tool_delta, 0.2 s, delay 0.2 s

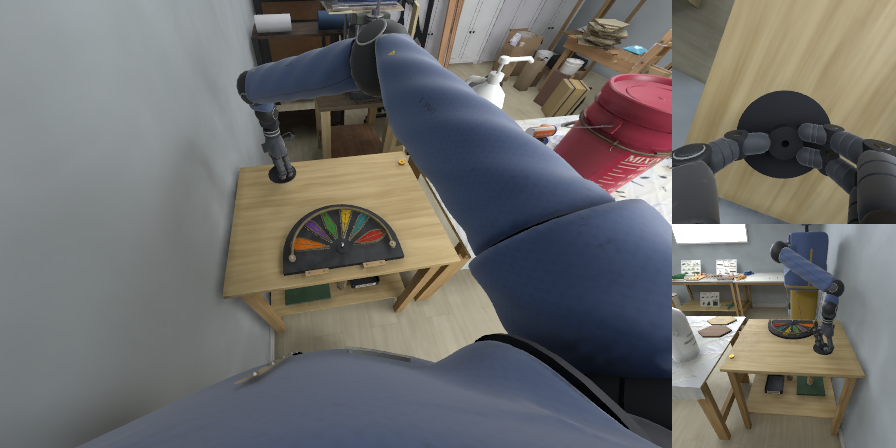R -234 655 754, 1 100 -1, 54 -1 -84, 31, tips 0 -27 158, 15 26 160, -15 26 160. Base. Head -4 54. Camera 723, 0 81 59, 100 0 0

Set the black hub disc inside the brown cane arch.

R507602483499499478486t500508497i500492497m500493497 B500500500
